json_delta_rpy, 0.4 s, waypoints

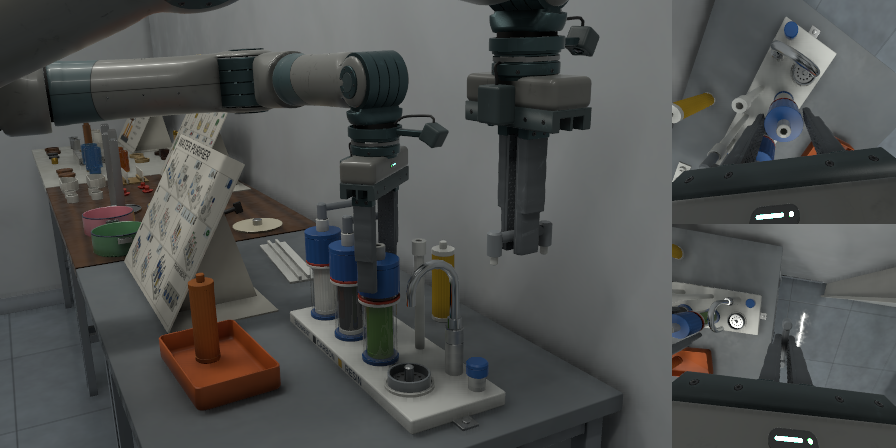R 753 -220 253, 0 0 -100, 30 -95 0, 10. L 649 5 146, 0 0 -100, -55 -84 0, 65. Base. Camera 476 -868 468, 13 95 -27, 99 -15 -4

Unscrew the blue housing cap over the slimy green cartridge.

{"right": {"position": {"x": 0.1, "y": 0.0, "z": 0.2}, "rotation": {"roll": -0.1, "pitch": -0.1, "yaw": 0.0}, "grip": 0.00}, "left": {"position": {"x": 0.1, "y": 0.6, "z": 0.2}, "rotation": {"roll": 0.0, "pitch": 0.1, "yaw": -0.2}, "grip": 0.19}}
